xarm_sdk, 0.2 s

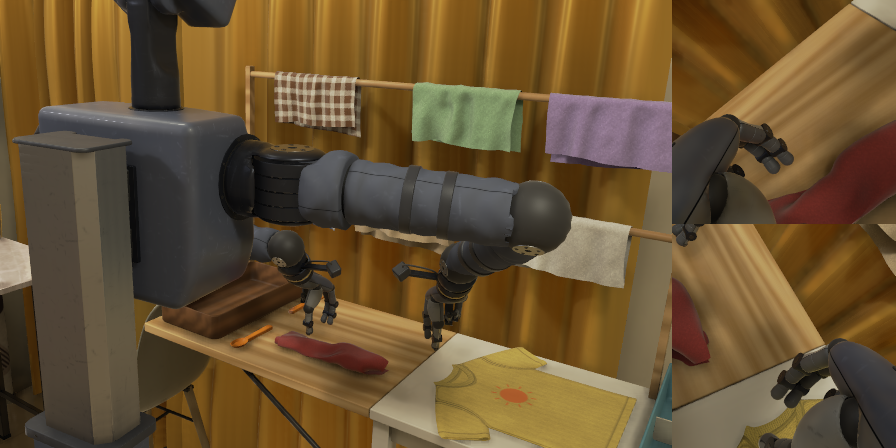R 437 -340 110, 0 0 -100, 88 47 0, 30, tips 15 24 125, 23 69 125, 6 69 125, -10 40 66, -22 39 60. L 446 -77 74, 0 0 -100, -100 8 0, 53, tips 15 -13 124, 24 -81 126, 6 -81 125, -10 -40 66, -21 -39 59. Base. Camera -715 -689 680, 86 43 -28, 46 -89 4
right.set_servo_cartesian([436.9, -339.7, 109.7, 179.8, -0.2, 118.1])
right.set_gripper_position(264)
right.move_thumb(15.3, 24.4, 124.6)
right.move_index(23.2, 68.9, 125.1)
right.move_middle(6.3, 69.5, 125.0)
right.move_ring(-9.8, 40.3, 65.9)
right.move_little(-21.5, 39.1, 59.7)
left.set_servo_cartesian([446.0, -76.9, 73.8, 179.8, -0.1, -94.5])
left.set_gripper_position(473)
left.move_thumb(15.1, -12.7, 124.0)
left.move_index(23.7, -80.7, 125.5)
left.move_middle(6.1, -81.4, 125.2)
left.move_ring(-10.3, -40.2, 65.8)
left.move_little(-21.1, -39.3, 59.2)
base.move(0.0, 0.0, 0.0)

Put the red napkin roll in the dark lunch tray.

right.set_servo_cartesian([438.3, -358.0, 111.5, 179.8, -0.2, 121.6])
right.set_gripper_position(266)
right.move_thumb(15.4, 24.1, 124.7)
right.move_index(23.8, 69.5, 125.3)
right.move_middle(6.3, 69.7, 125.0)
right.move_ring(-9.8, 40.3, 66.0)
right.move_little(-21.4, 39.1, 59.8)
left.set_servo_cartesian([441.1, -99.4, 67.6, 179.8, 0.0, -91.0])
left.set_gripper_position(474)
left.move_thumb(15.1, -13.0, 124.0)
left.move_index(23.6, -80.1, 125.5)
left.move_middle(6.0, -80.8, 125.1)
left.move_ring(-10.4, -40.3, 65.3)
left.move_little(-20.8, -39.4, 59.2)
